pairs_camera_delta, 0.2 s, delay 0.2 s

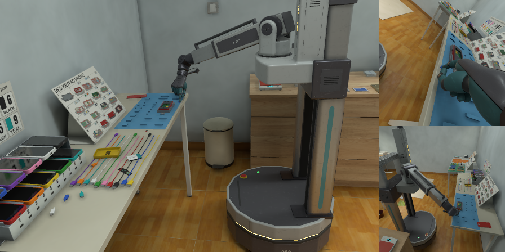R -46 -172 1933, 5 92 38, -36 37 -85, 0, tips 33 78 94, 29 110 116, 5 29 74, -8 26 68, -19 29 64. Base. Camera 1405, -7 -91 -40

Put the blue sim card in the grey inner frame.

position x=+2 y=+0 z=-2 rotation rx=-0.2 ry=-2.0 rz=-1.4 thumb thumb_x=+0 thumb_y=+1 thumb_z=+0 index index_x=+0 index_y=+1 index_z=+0 middle middle_x=+0 middle_y=+0 middle_z=+0 ring ring_x=+0 ring_y=+0 ring_z=+0 little little_x=+1 little_y=+0 little_z=+0 | base forward=+0 left=+0 turn_left=+0.0
